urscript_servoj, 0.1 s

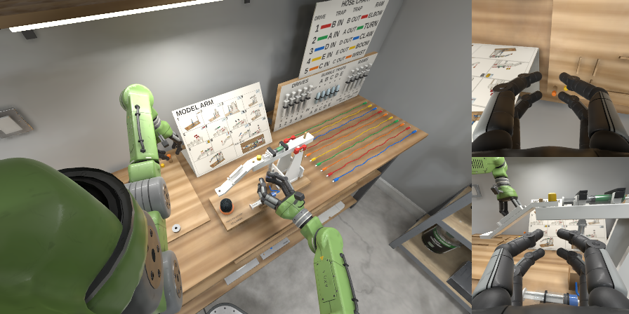R joints -19 -26 66 36 123 -59 -6, 514 149 165, 39 92 8, 92 -39 1, 20, tips 18 -18 147, 18 18 147, -18 18 147, -18 -18 146. L joints 45 4 76 30 60 -135 -19, 461 524 169, 15 -6 -99, -87 46 -16, 26, tips 18 21 147, 18 -21 147, -18 -22 146, -18 22 146. Torso joints 769. Base. Head 29 49. Camera 101 40 763, 58 32 -75, 48 -88 0
servoj([-0.3309, -0.4460, 1.1591, 0.6301, 2.1482, -1.0351, -0.1006]) # right
rq_move(214) # right
set_thumb([0.018, -0.018, 0.147]) # right
set_index([0.018, 0.018, 0.147]) # right
set_middle([-0.018, 0.018, 0.147]) # right
set_ring([-0.018, -0.018, 0.146]) # right
servoj([0.7857, 0.0739, 1.3305, 0.5223, 1.0451, -2.3641, -0.3347]) # left
rq_move(202) # left
set_thumb([0.018, 0.021, 0.147]) # left
set_index([0.018, -0.021, 0.147]) # left
set_middle([-0.018, -0.022, 0.146]) # left
set_ring([-0.018, 0.022, 0.146]) # left
set_torso([0.769])
set_base([0.000, 0.000, 0.0000])
set_head([0.5010, 0.8485])

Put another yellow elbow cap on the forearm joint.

servoj([-0.3304, -0.4452, 1.1582, 0.6298, 2.1494, -1.0358, -0.1010]) # right
rq_move(213) # right
set_ring([-0.018, -0.018, 0.147]) # right
servoj([0.8166, 0.1556, 1.1998, 0.4975, 0.8686, -2.2304, -0.2003]) # left
set_base([0.000, 0.000, -0.0001])
set_head([0.5035, 0.8485])
